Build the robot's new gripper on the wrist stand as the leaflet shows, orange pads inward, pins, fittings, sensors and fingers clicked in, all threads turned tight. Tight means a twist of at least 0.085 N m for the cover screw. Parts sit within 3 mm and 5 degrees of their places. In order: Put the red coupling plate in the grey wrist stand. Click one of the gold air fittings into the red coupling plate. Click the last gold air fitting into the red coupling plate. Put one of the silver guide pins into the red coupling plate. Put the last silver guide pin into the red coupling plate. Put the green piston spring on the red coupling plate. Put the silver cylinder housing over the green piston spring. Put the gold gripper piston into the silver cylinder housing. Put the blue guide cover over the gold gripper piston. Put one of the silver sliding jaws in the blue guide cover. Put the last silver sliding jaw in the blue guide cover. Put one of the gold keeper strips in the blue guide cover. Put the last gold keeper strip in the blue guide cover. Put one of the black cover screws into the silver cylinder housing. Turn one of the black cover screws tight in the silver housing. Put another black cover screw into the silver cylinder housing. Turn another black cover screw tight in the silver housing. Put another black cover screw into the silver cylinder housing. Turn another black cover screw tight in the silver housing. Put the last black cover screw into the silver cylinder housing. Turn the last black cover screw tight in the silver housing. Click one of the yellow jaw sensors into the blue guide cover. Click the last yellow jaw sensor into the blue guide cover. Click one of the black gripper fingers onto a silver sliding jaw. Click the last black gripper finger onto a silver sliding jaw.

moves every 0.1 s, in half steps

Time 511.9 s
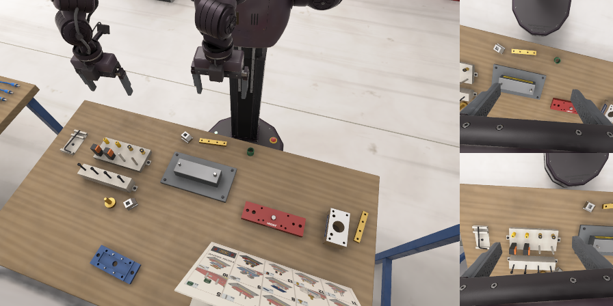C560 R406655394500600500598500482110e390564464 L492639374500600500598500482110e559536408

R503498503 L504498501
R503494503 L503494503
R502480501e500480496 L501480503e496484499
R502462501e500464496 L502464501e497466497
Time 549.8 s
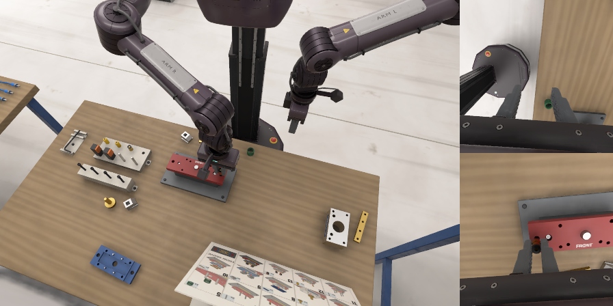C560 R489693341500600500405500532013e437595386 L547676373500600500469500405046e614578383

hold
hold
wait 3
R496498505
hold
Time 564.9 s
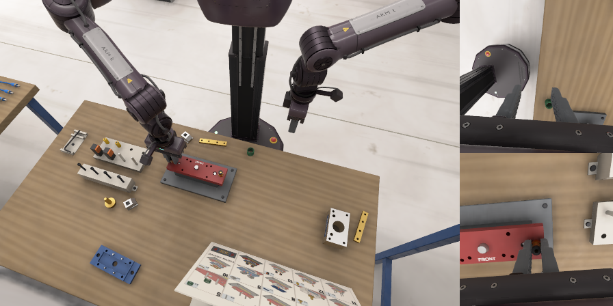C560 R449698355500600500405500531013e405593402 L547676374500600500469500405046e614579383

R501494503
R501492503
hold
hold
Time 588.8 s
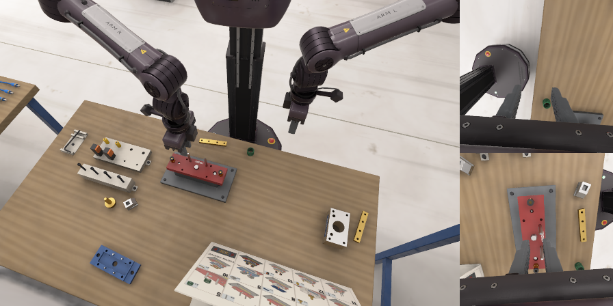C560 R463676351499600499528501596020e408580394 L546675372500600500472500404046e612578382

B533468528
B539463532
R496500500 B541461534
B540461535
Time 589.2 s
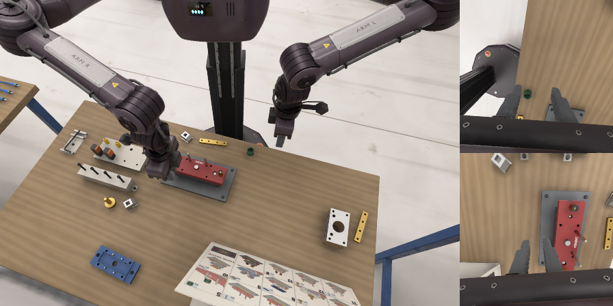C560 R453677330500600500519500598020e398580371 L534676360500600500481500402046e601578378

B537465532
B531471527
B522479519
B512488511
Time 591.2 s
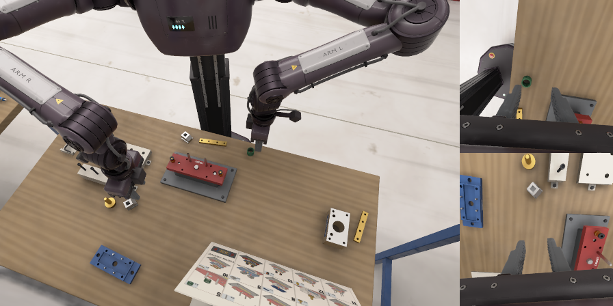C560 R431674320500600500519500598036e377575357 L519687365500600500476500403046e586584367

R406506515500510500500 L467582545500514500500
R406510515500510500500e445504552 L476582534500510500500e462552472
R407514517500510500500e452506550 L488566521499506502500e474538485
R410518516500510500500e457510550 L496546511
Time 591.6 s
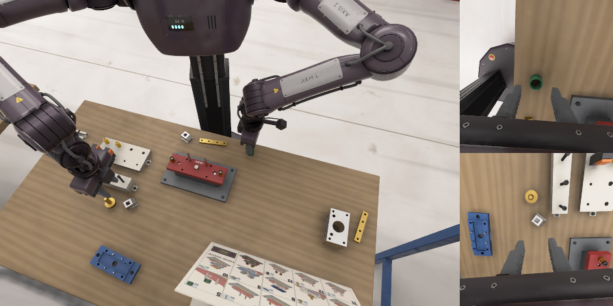C560 R410676322500600500526500596036e363577369 L514704371500600500469500405046e578595360

R416524517500508500500 L500522506
R426530514500508500500 L501504503
R449532510
R474528505499502502500 L502500501
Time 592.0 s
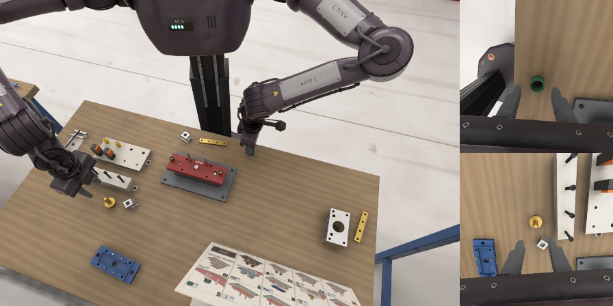C560 R396683324500600500531500595036e357580378 L514705371500600500469500405046e578597361

R492516503
hold
hold
hold
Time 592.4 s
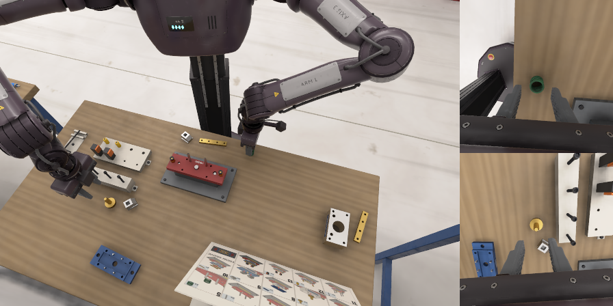C560 R395685324500600500531500595036e356581378 L514706371500600500469500405046e578597361

hold
hold
R502498501 L500500500
R504498500
hold
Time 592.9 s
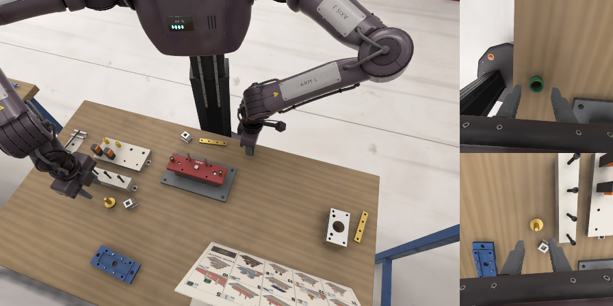C560 R395685324500600500531500595036e357581378 L514706371500600500469500405046e578597361

hold
hold
L501510503
L502522501
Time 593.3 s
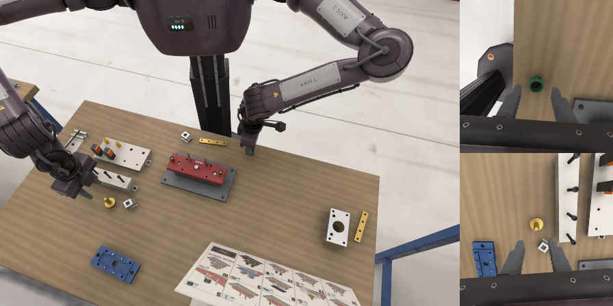C560 R395685324500600500531500595036e357581377 L514707371500600500469500405046e577598361

L502528501e497526507
L502530501e501534513
L503526503e502528512
L503518503
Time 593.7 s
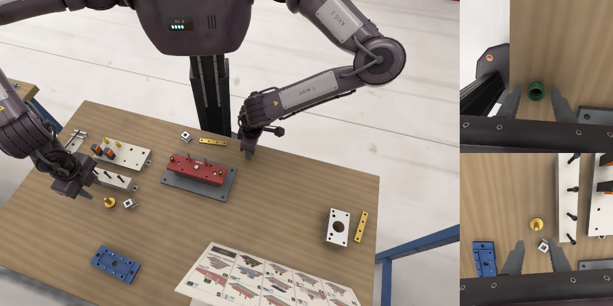C560 R395685324500600500531500595036e357581377 L514713371500600500469500405046e578604362

L501508503498500499500
hold
hold
L502498501500500500460
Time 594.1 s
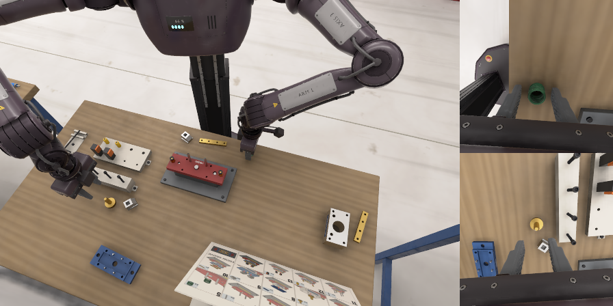C560 R395685324500600500531500595036e357581377 L514714371500600500469500405046e577605362

L502500501500500500460
L502500501500500500460
hold
L501498503500500500467
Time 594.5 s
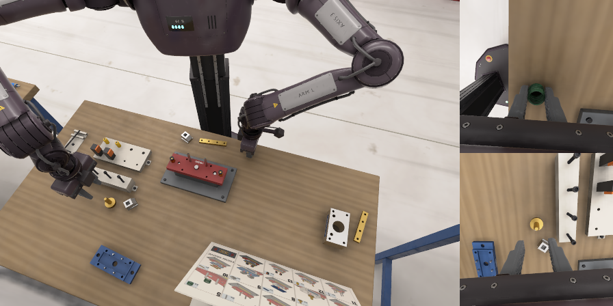C560 R395685324500600500531500595036e357581377 L515714371501600500469500405025e577605362

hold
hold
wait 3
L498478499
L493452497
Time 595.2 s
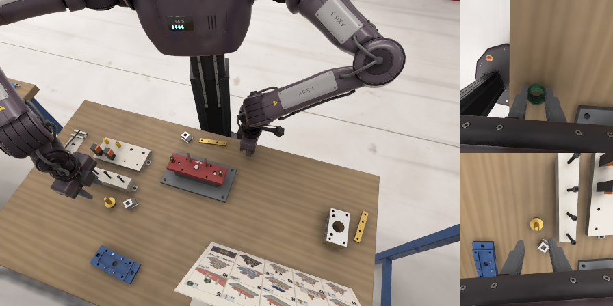C560 R395685324500600500531500595036e357581377 L514711370500600500469500405024e578604362

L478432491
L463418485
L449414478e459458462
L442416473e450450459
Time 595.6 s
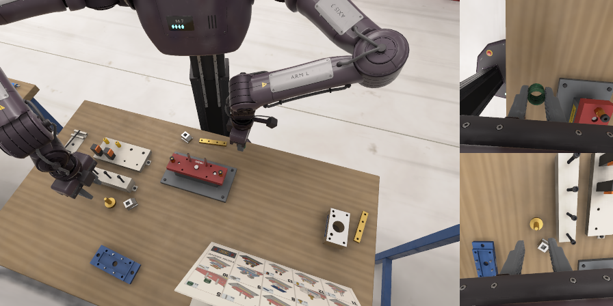C560 R396685324500600500531500595036e357581377 L505693366500600500469500405024e573596357

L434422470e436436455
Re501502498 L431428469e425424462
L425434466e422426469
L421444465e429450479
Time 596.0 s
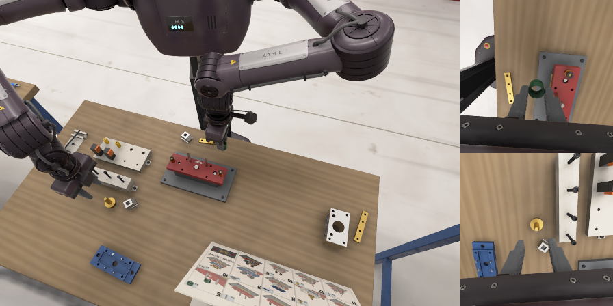C560 R395685324500600500531500595036e357581378 L488677358501600500469500405025e556581349

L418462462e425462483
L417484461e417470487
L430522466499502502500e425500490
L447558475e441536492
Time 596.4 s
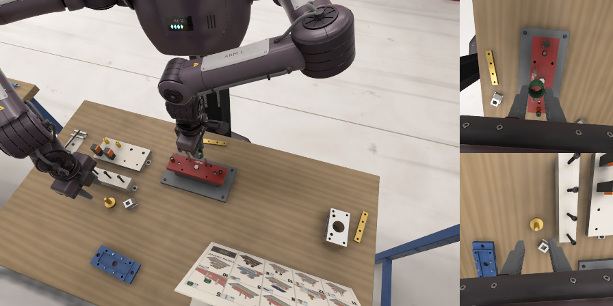C560 R395685324500600500531500595036e357580377 L471678350501600500468501405024e539576345

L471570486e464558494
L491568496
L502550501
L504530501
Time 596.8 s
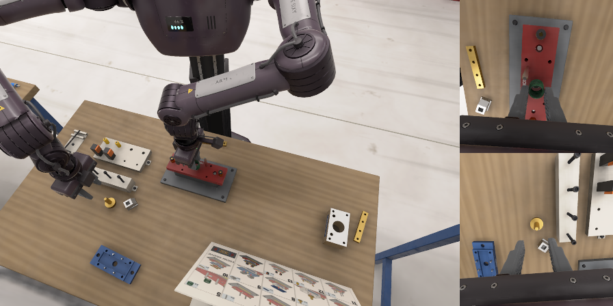C560 R396685324500600500531500595036e357581377 L469691348500600500468500405024e533586345

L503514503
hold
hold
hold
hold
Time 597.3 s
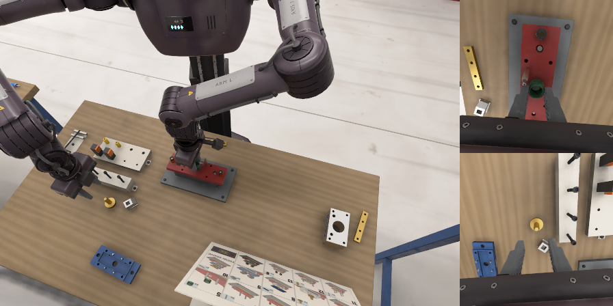C560 R395685324500600500531500595036e357581377 L468692348500600500468500405024e533587345

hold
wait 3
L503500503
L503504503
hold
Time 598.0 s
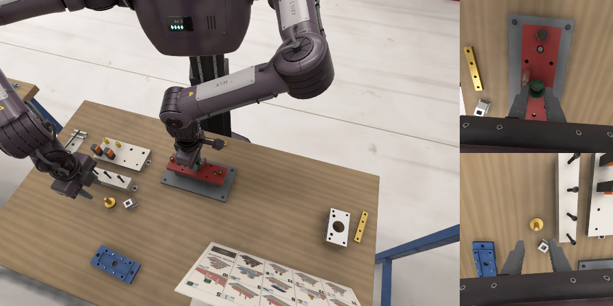C560 R395685324500600500531500595036e357581377 L469693348500600500468500405024e533588345

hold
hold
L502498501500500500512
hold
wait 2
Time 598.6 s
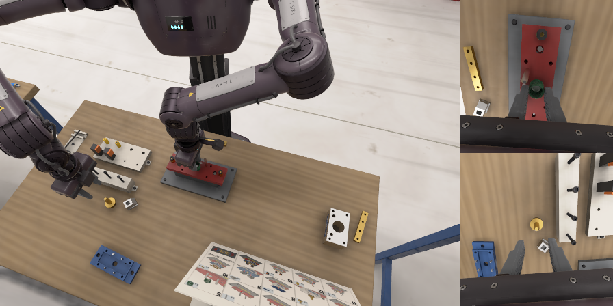C560 R395685324500600500531500595036e357581377 L469693348500600500468500405024e533588345

hold
hold
hold
hold
L503478503
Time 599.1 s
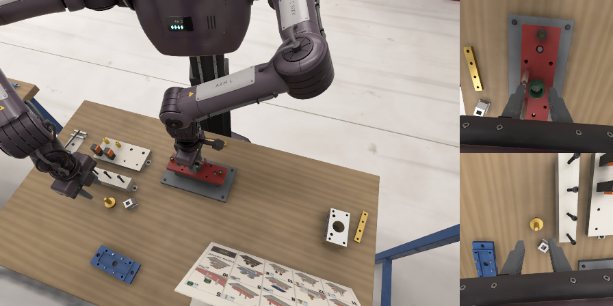C560 R395685324500600500531500595036e357581377 L469693348500600500468500405036e533588345

L504454501500498500500
L512430498500496500500
L524414494500492500504
L543416484500484500500e546436509
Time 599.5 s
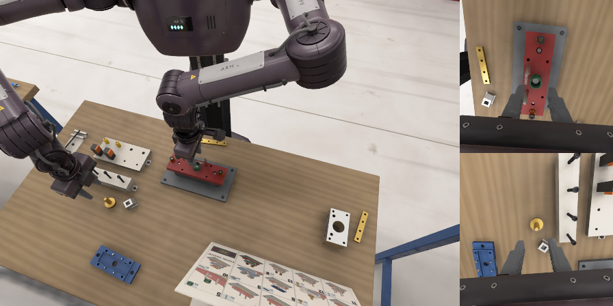C560 R395685324500600500531500595036e357581377 L471679347500600500471500404036e539580345

L561426477500476500516e554428517
L576444470500468500500e571450521
L587462465500464500516e579476524
L593478461501464498500
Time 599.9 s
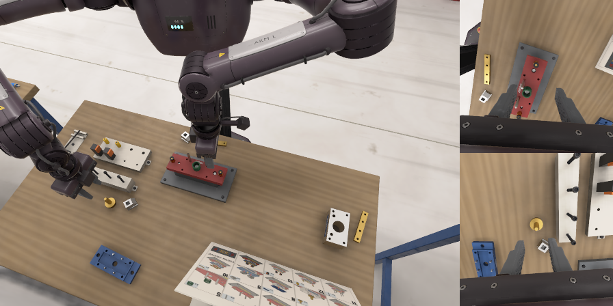C560 R395685324500600500531500595036e357581377 L487666340500600499494499400062e555568350

L593490459501462498509
L595502460500460500500
L594508462500462500508
L594514462500462500500
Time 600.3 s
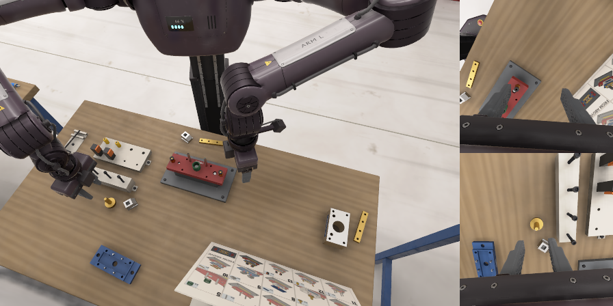C560 R395685324500600500531500595036e357581377 L508666331500600500524500403079e571570357

L593520461500462500503e548510530
L592524463500462500500
L591526460498462499500
L590530462498464499500
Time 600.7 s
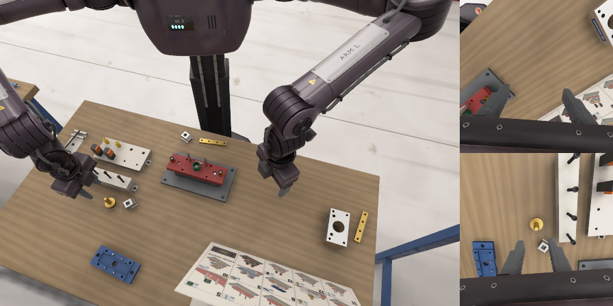C560 R395685324500600500531500595036e357580377 L528671322500600500551500414082e582573364

L589532464500464500500
L587534463500464500500
L587538463501464498500e509516506
L587540465498464499500e502514501
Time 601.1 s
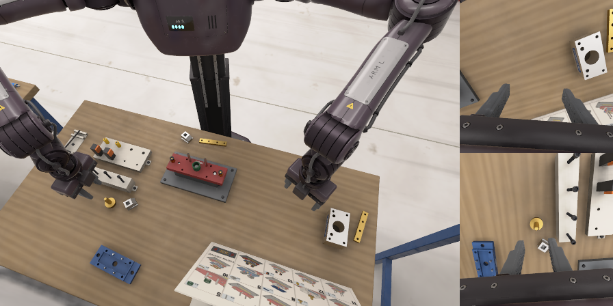C560 R396685324500600500531500595036e357581378 L548679313500600501573501432082e587578368

L585542465498466499500e501524498
L582546466500466500500e497532492
L580548467500466500500e489532485
L577552468498468499500e484534481
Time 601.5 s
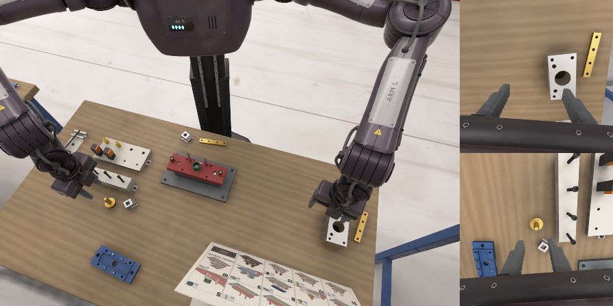C560 R396685324500600500531500595036e357581378 L567690305500600501589501454082e586584367

L567552472498472499500
L546544481498480499500
L525532491498490499500
L510516497498496499500
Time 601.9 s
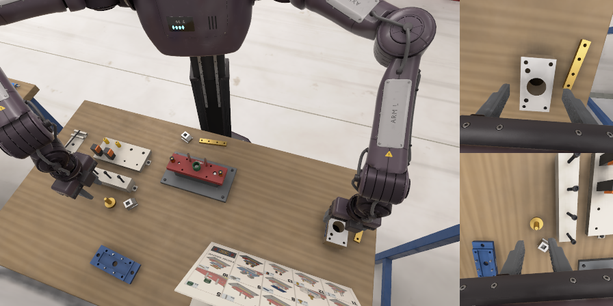C560 R396685324500600500531500595036e357581378 L578700300500600501595501468082e583590364

L502504501
L499498502
hold
hold
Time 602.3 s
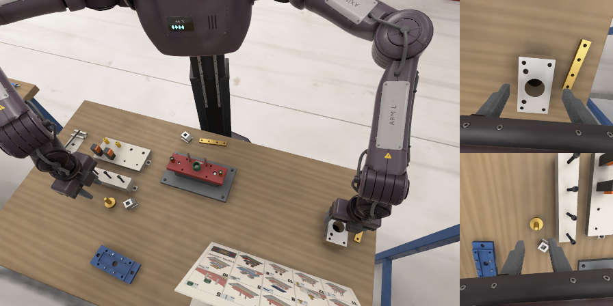C560 R396685324500600500531500595036e356581378 L578701300500600500595500469082e583591364

hold
L499498502
L497498503
hold
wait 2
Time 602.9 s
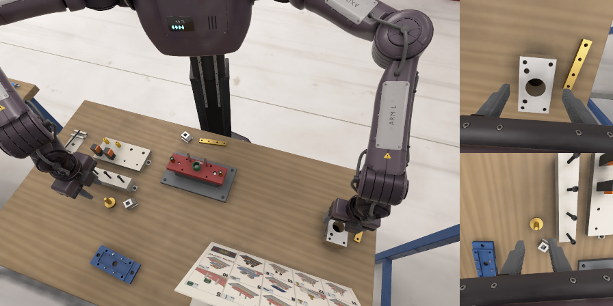C560 R396685324500600500531500595036e356581378 L577701300500600500595500469082e583591364

L499512502
L497528501
L497538503
L499540502
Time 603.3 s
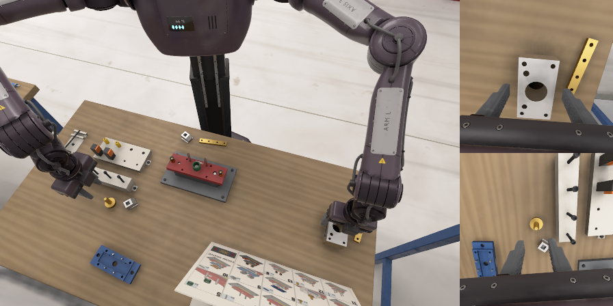C560 R396685324500600500531500595036e357581378 L577706300500600500595500469082e581594363

L499534502
L499524504
L500512504
hold
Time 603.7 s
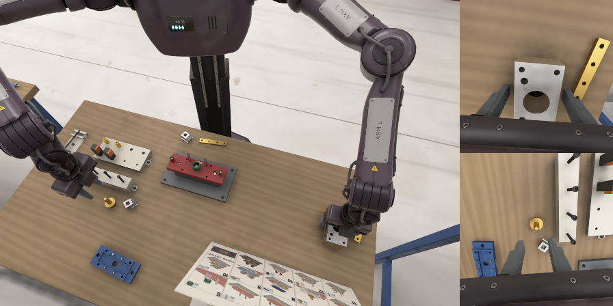C560 R396685324500600500531500595036e356581378 L577712300500600500595500469082e579598362

hold
L499498502500500500460
L499498502500500500460
L499498504500500500460
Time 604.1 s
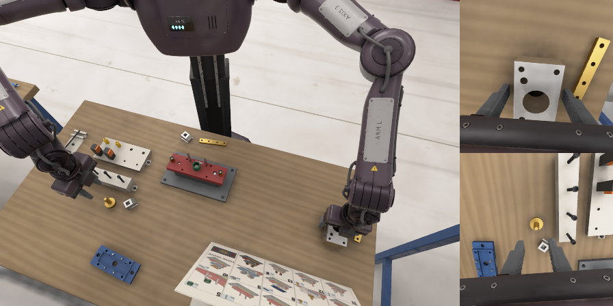C560 R396685324500600500531500595036e357581378 L577712300500600500595500469082e579598362

hold
hold
L501498503500500500460
L501498503500500500490
L501498503500500500490
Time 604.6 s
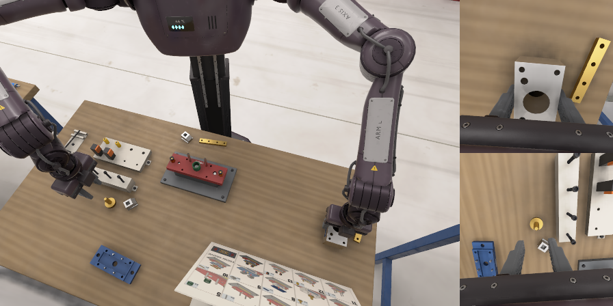C560 R396685324500600500531500595036e357581378 L577712300500600500595500469058e579598362

L501498503500500500490
hold
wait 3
L494478504500502500500
L486456509500504500500
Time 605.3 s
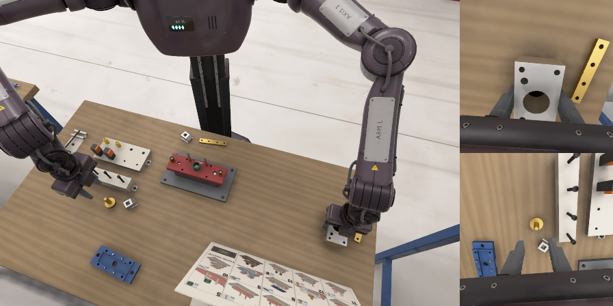C560 R396685324500600500531500595036e356581378 L577711300500600501595500468058e580598362

L463436518498514499500e519454505
L438428532500526500500
L421434538500532500500
L413444541500536500500
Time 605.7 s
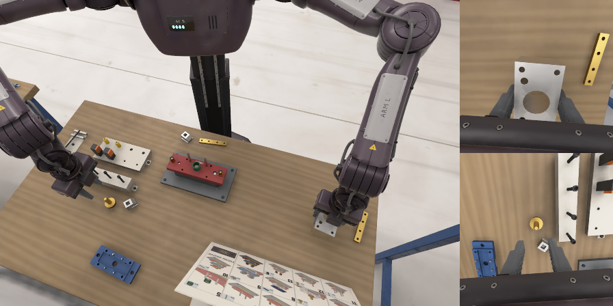C560 R396684324500600500531500595036e356580378 L565698306500600500588500452058e585587366

L410454542500538500500
L410458542502538501500
L409462541502538501500e482478485
L406464543500538500500e476478480
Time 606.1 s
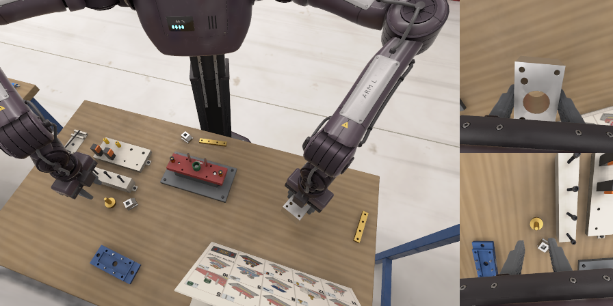C560 R396685324500600500531500595036e356581378 L545689315500600500570500429058e584582365

L407466545500538500500e469482475
L407468545500538500500e467484474
L405472544500540500500e459486469
L407472545500540500500e453488467
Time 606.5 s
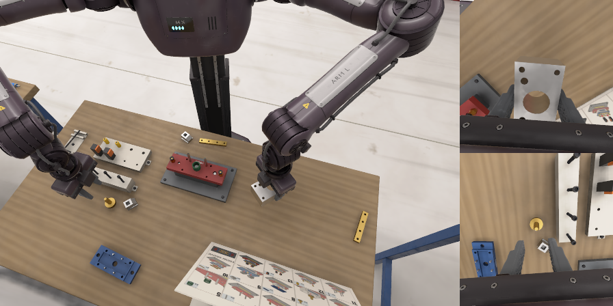C560 R395685324500600500531500595036e356581378 L524683324501600500546500411058e578578360

L406472543499538502500e449488467
L407478545502538501500e442492467
L405476544502540501500e431488467
L404476546500540500500e431488469
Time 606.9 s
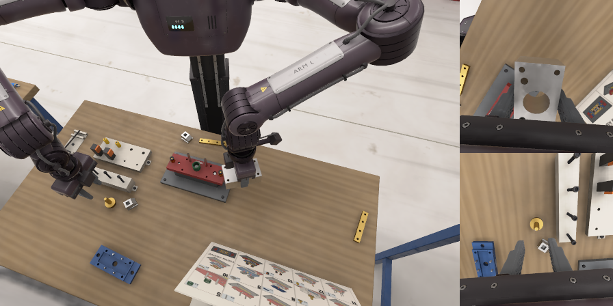C560 R395685324500600500531500595036e357581378 L502678333501600500517500401058e565576352

L407480545499540502500e425490473
L407484545499540502500
L407486545500538500500
L412488545500538500500
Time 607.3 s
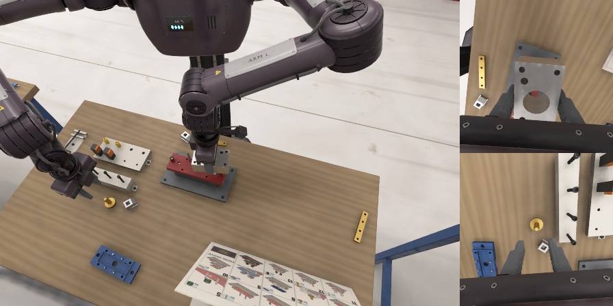C560 R395685324500600500531500595036e357581378 L481675343501600500486500401058e547574347

L428496536499530502500
L451506526499522502500
L477514515
L496516505
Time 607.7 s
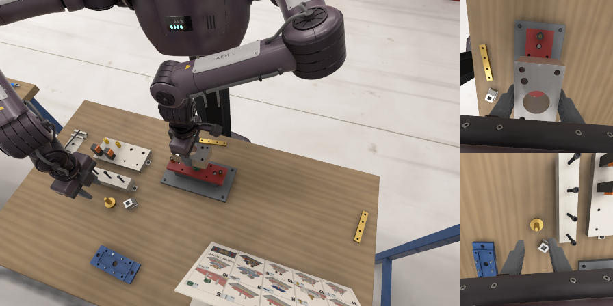C560 R395685324500600500531500595036e357580377 L468677348500600500469500405058e535576345

L504508501500500500500
hold
hold
hold
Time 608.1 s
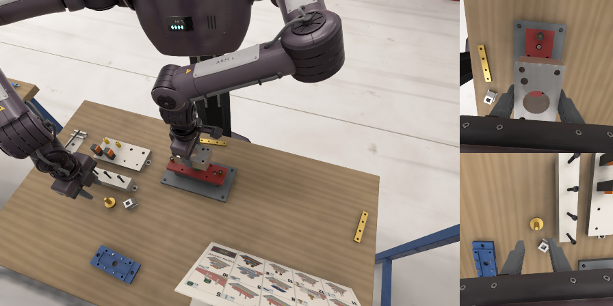C560 R396685324500600500531500595036e357580377 L469679348500600500469500405058e534577345

L501496503
hold
hold
L506496502
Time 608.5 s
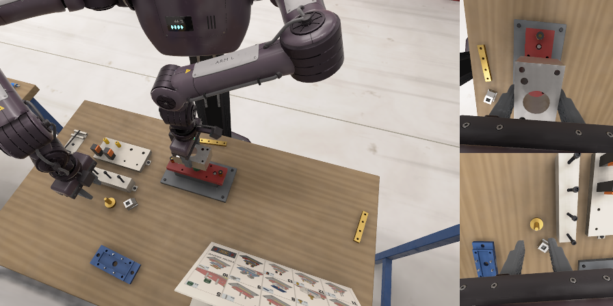C560 R395685324500600500531500595036e357580377 L468679348501600500469500405058e534577345

hold
hold
hold
L500502504e491498501
L499510504
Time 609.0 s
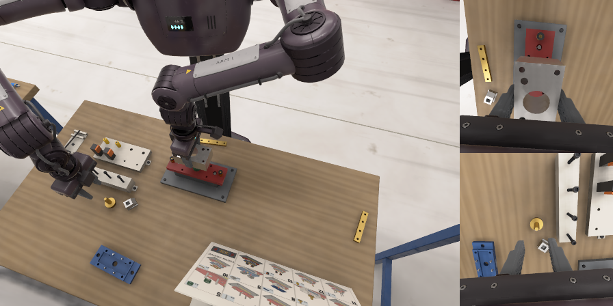C560 R395685324500600500531500595036e357581377 L469680348501600500469500405058e534577345

L499510502
L502506501
L503504503
L503504503
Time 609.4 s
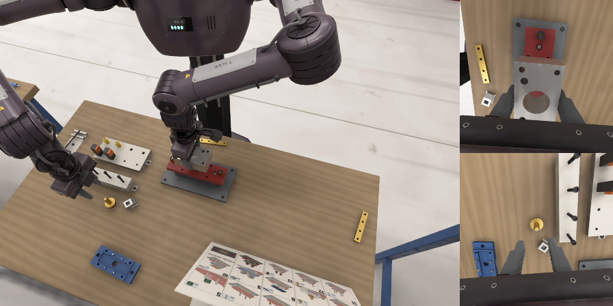C560 R395685324500600500531500595036e357581377 L468682348501600500469500405058e533579345

hold
hold
hold
hold
L503508503
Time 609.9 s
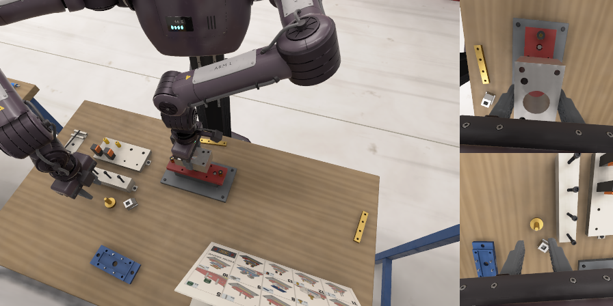C560 R395685324500600500531500595036e357581377 L468683348500600500469500405058e533579345

L503522503
L501530503
L501530503
L501528503
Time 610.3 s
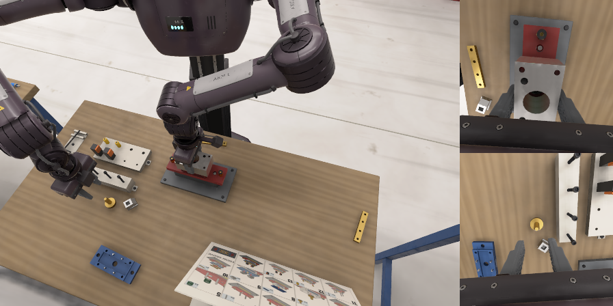C560 R395685324500600500531500595036e357581377 L468691348501600500469500405058e532583345

L503526503
L503520503
L501510503
L501502503
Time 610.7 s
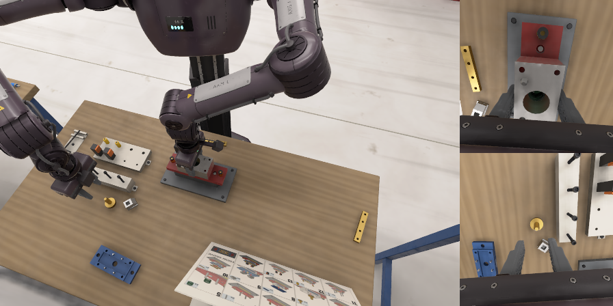C560 R395685324500600500531500595036e357581377 L468695348500600500469500405058e531587345

hold
hold
L504500501500500500514
hold
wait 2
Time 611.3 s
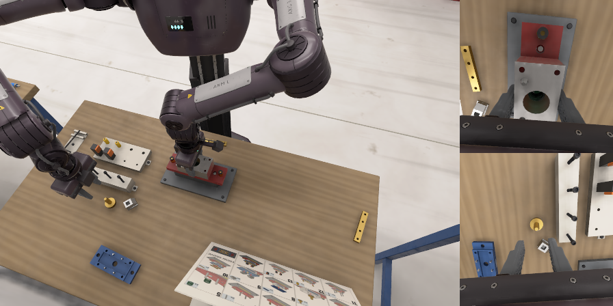C560 R395685324500600500531500595036e357581377 L468695348500600500469500405060e531587345

hold
L501500503
hold
hold
hold
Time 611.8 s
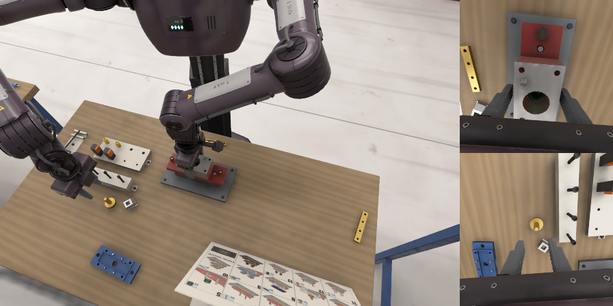C560 R395685324500600500531500595036e357581377 L468695348500600500469500405072e531587345

R501514503 L503480503
R501532503500502500500e504524489 L504462501e504474501
R501548503 L504450500e511464500
R501556503 L512446496500502500510e519464501
